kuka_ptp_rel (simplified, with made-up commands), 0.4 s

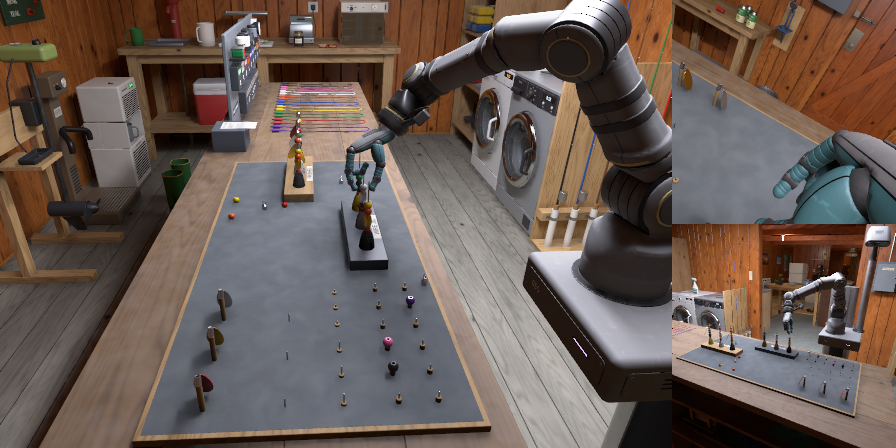R joints -7 31 -61 103 75 65 -72, 468 -204 174, 3 31 -95, 100 -9 0, 11, tips 13 24 104, 13 57 105, 6 37 62. Torso joints 581. Base. Camera 571 638 535, -5 -88 -46, -100 6 0

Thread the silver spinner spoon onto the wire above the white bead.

PTP_REL {A1 -7.96, A2 2.08, A3 0.66, A4 -5.53, A5 -0.60, A6 -8.30, A7 15.87}
GRIP(9.2)
SET_index({index_x -0.8, index_y -2.0, index_z 0.0})
SET_middle({middle_x -0.5, middle_y 0.0, middle_z 1.6})
